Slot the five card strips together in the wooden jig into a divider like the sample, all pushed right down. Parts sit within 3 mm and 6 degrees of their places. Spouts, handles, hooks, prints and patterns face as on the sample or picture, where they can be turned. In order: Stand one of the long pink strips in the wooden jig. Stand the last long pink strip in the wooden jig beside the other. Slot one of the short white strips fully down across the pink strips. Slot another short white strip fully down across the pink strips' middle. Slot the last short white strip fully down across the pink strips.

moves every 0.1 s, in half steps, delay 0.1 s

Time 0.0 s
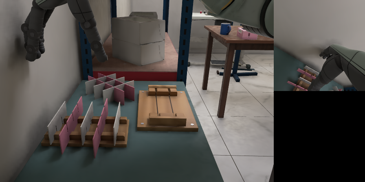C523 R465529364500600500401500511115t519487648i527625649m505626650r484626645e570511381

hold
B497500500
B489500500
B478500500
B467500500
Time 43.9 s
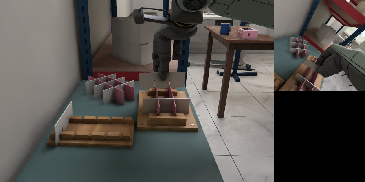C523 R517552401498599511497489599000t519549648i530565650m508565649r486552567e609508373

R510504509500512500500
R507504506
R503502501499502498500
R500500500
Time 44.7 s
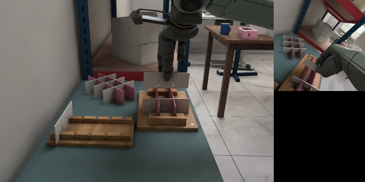C523 R519553403500599511505489599000t519549648i530564649m509565649r486552567e608507373

R496510502495498502500
R498514501
R500514500
R500516500
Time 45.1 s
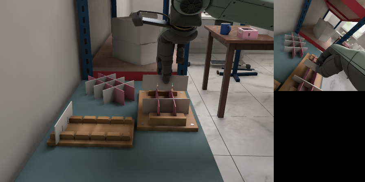C523 R519555403499600508504492600000t519549648i530564649m509565649r486552567e608507373

R500518500
R500520500
R500520500
R502522499
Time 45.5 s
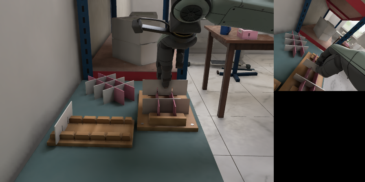C523 R519558403498600509504491600000t519549648i530564649m509565649r486552567e608507373

R502522499500498500500
R500522500
R500518500
R503514501
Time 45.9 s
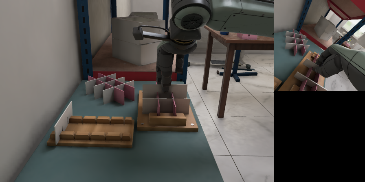C523 R519562403498600509503491600000t519549648i530564649m509565649r486552567e609508373

R503514501
hold
hold
hold
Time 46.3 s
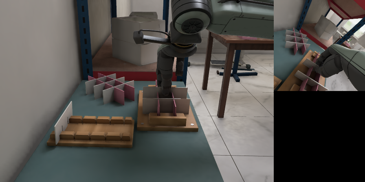C523 R519564403498600509503491600000t519549648i530564649m509565649r486552567e609508373

hold
Rt501508497i499496498m499496498
Rt499500500i500499500m500499500
Rt500499500i500501500m500501500
hold
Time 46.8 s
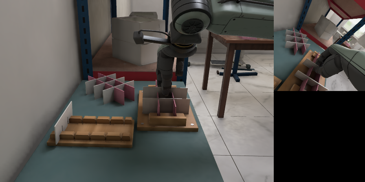C523 R519564403498600509503491600000t518547648i530565650m508565650r486552567e609508373

Rt500500499i500501500m500502500
Rt500499500i500501500
Rt500497500i500504500m500504500
Rt500496500m500505500
Rt500498500i500502500
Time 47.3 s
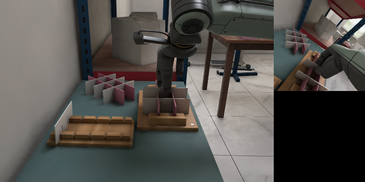C523 R519564403498600509503491600002t518546648i530567650m509567649r486552567e609508373

Rm500501500
hold
hold
R500488500
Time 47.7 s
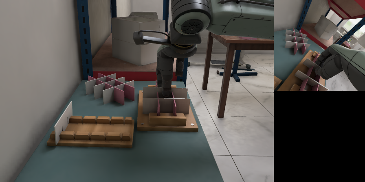C523 R519564403498600509503491600007t518544648i530569650m509570649r486552567e609508373

R499478498
R498472496r500499504
R499474494501502497500t501499500i500501500r500499506
R501484487503502497500m500501500r500499507
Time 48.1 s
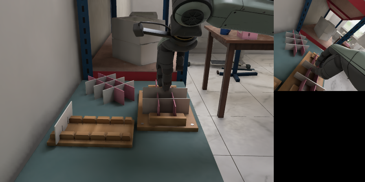C523 R519559402498600509503491600007t518544648i530569650m509570649r486551569e609508373

R501496482504502498500t501498501r500499507
R498506486502502499500m500501501r500499506
R499512494r500498505
R499514498i500501500
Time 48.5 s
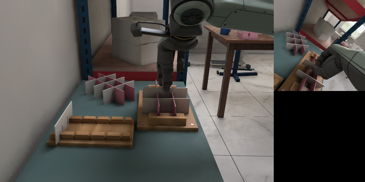C523 R519559399500599511505489599010t519542649i530570650m509571650r487549578e607507372

R500516500
R502520499
R502520499i501501501
R500518500499500498500
